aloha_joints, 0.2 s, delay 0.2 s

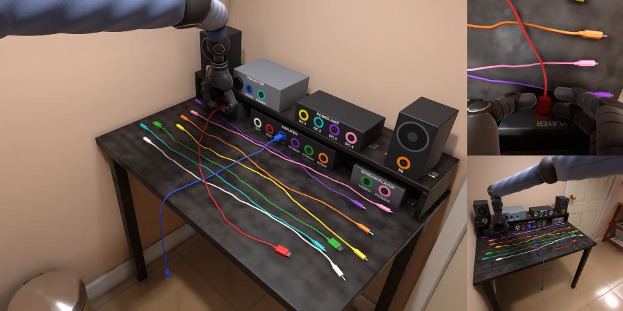R joints 75 50 -101 43 -60 8 49, 875 -762 35, 12 -2 -99, 79 61 8, 28, tips 0 -26 158, 15 24 160, -15 25 160. Torso joints 832. Base. Camera -411 -650 775, 80 -10 -60, -12 -99 1
[1.316, 0.878, -1.769, 0.758, -1.053, 0.146, 0.862, 0.18, 0.000, -0.026, 0.158, 0.015, 0.024, 0.160, -0.015, 0.025, 0.160, 0.832, 0.000, 0.000, 0.000]

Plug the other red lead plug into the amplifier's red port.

[1.334, 0.921, -1.753, 0.835, -1.075, 0.112, 0.895, 0.17, 0.000, -0.025, 0.158, 0.015, 0.023, 0.160, -0.015, 0.025, 0.160, 0.832, 0.000, 0.000, 0.000]
